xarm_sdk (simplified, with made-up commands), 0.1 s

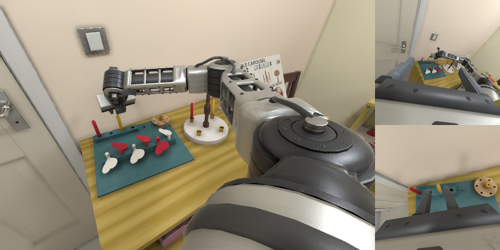R 609 -390 153, 62 -28 -73, -42 -91 0, 31. L 345 166 500, 45 -88 -17, -86 -48 20, 110. Base. Head -58 37. Camera 87 -74 483, 43 -68 -60, -84 -54 0
right.set_servo_cartesian([609.2, -389.8, 153.0, -180.0, -42.9, -24.7])
right.set_gripper_position(239)
left.set_servo_cartesian([344.6, 165.7, 499.6, 130.8, -74.7, -12.6])
left.set_gripper_position(850)
base.move(0.0, 0.0, 0.0)
head.move(-57.6, 36.6)

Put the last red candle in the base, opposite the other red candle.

right.set_servo_cartesian([640.4, -353.9, 149.1, -180.1, -42.9, -15.8])
left.set_servo_cartesian([344.8, 165.8, 499.4, 130.6, -74.7, -12.5])
base.move(-0.2, 0.0, 0.0)
